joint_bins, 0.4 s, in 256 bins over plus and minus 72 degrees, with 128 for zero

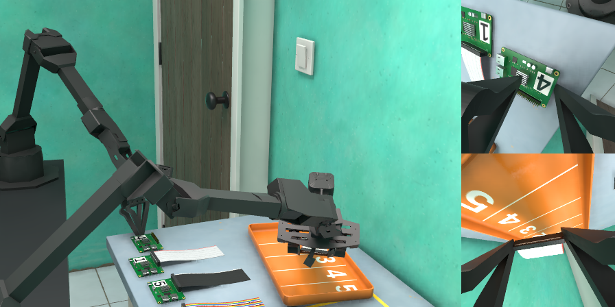R joints 12 50 55 45 58 -76, 653 -221 81, 23 65 -72, -93 36 2, 55. L joints 51 24 109 20 21 45, 343 76 22, 18 -42 -89, -13 89 -45, 39. Camera 196 -1243 644, 25 92 -31, 97 -26 2

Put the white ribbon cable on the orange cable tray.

128 128 128 128 128 128 173 129 128 126 114 135 139 152
